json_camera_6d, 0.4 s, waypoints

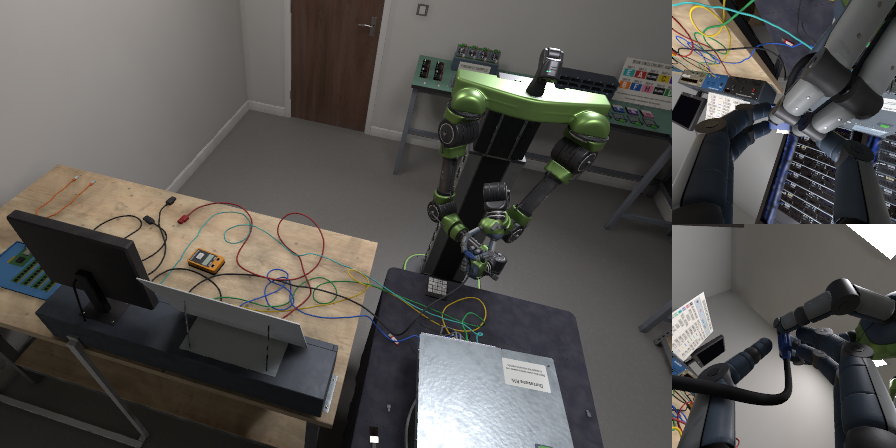R 474 115 1380, -50 -43 -75, 65 -76 1, 26, tips 0 -22 146, 12 21 146, -12 21 147. L 472 102 1365, -66 75 -2, 74 64 -21, 26, tips 0 23 145, 12 -21 146, -12 -21 146. Base. Camera 2107, 8 -70 -70
{"right": {"position": [0.474, 0.115, 1.380], "rotation": [0.575, 0.480, -0.663, 0.646, -0.763, 0.008], "gripper": 0.026, "thumb": [0.000, -0.022, 0.146], "index": [0.012, 0.021, 0.146], "middle": [-0.012, 0.021, 0.147]}, "left": {"position": [0.472, 0.102, 1.365], "rotation": [0.140, 0.153, 0.978, 0.740, 0.640, -0.206], "gripper": 0.026, "thumb": [0.000, 0.023, 0.145], "index": [0.012, -0.021, 0.146], "middle": [-0.012, -0.021, 0.146]}, "base": [0.000, 0.000, 0.000]}

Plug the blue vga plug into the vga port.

{"right": {"position": [0.474, 0.115, 1.377], "rotation": [0.575, 0.478, -0.664, 0.645, -0.764, 0.008], "gripper": 0.010, "thumb": [0.000, -0.013, 0.146], "index": [0.012, 0.015, 0.147], "middle": [-0.012, 0.013, 0.147]}, "left": {"position": [0.472, 0.101, 1.365], "rotation": [0.139, 0.154, 0.978, 0.741, 0.639, -0.206], "gripper": 0.012, "thumb": [0.000, -0.007, 0.131], "index": [0.012, 0.003, 0.136], "middle": [-0.012, 0.003, 0.137]}, "base": [0.000, 0.001, 0.000]}
